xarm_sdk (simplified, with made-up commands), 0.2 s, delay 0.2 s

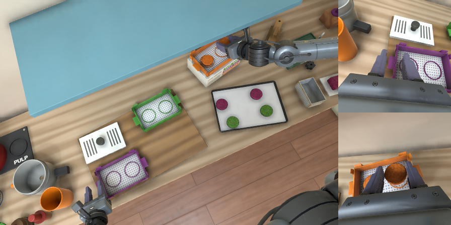R 641 -14 150, 81 10 -58, 12 -99 0, 51. L 324 689 89, 81 4 -59, 5 -100 0, 36. Base. Camera 162 377 959, 34 -7 -94, -40 -91 -8
right.set_servo_cartesian([640.5, -13.8, 149.7, -179.7, -54.3, 6.6])
right.set_gripper_position(460)
left.set_servo_cartesian([324.2, 688.7, 89.1, -179.9, -54.1, 2.7])
left.set_gripper_position(328)
base.move(0.0, 0.0, 0.0)

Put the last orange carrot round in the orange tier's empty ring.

right.set_servo_cartesian([642.6, -14.1, 142.0, -179.7, -54.6, 6.4])
right.set_gripper_position(427)
left.set_servo_cartesian([324.4, 688.5, 88.4, -179.9, -54.1, 2.8])
base.move(0.1, -0.1, 0.0)
